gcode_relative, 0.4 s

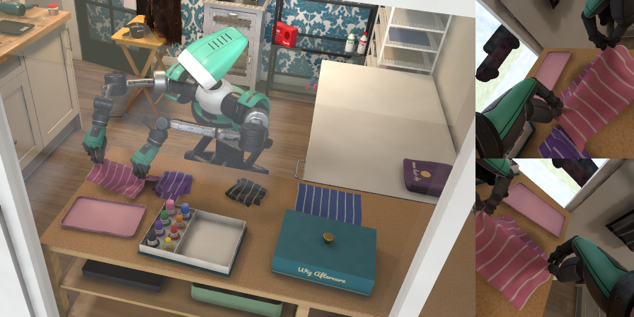R 673 -117 880, -2 0 -100, 92 40 -2, 0, tips 17 43 123, 24 54 125, 6 53 124, -10 43 56, -22 42 51. L 629 69 879, -1 0 -100, -99 10 1, 0, tips 15 -38 125, 25 -49 125, 7 -51 126, -10 -43 56, -22 -42 51. Base. Camera 1556 1143 1993, -67 -46 -59, -60 79 7

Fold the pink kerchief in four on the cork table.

T1 G91 G1 X0.1 Y-7.5 Z24.2 A0.2 B-1.2 C3.9 S0.0
T2 G91 G1 X-6.5 Y-5.5 Z25.3 A-0.2 B0.1 C3.0 S0.0
